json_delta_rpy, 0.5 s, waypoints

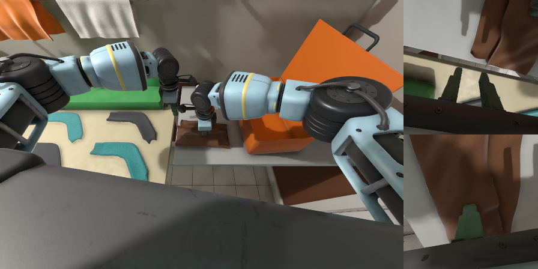R 506 54 812, 0 -1 -100, 98 18 0, 0. L 570 192 865, 0 0 -100, -98 -18 0, 31. Base. Head 9 57. Camera 178 11 1307, 53 9 -84, 16 -99 0

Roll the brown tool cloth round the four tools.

{"right": {"position": {"x": -14.6, "y": -3.2, "z": -1.0}}, "left": {"position": {"x": 0.1, "y": -0.1, "z": -0.1}}, "head": {"pan": -0.1, "tilt": 0.0}}
